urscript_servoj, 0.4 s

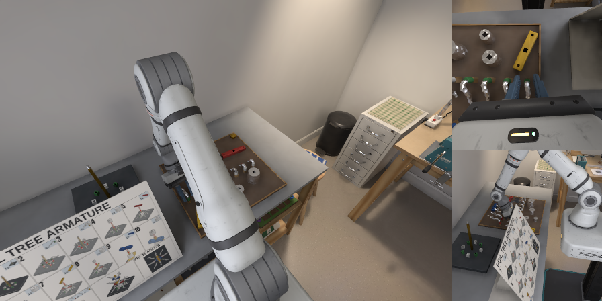R joints 3 46 110 -4 54 -4, 450 -36 51, -50 -3 -87, -7 100 1, 28. Torso joints 529. Base. Camera -10 104 781, 57 -39 -72, -57 -82 0
servoj([0.0603, 0.8099, 1.9122, -0.0714, 0.9367, -0.0778])
rq_move(190)
set_torso([0.529])
set_base([0.000, 0.000, 0.0000])

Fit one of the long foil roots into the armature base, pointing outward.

servoj([0.0600, 0.8262, 1.9054, -0.0725, 0.9257, -0.0764])
set_base([0.000, 0.000, -0.0001])
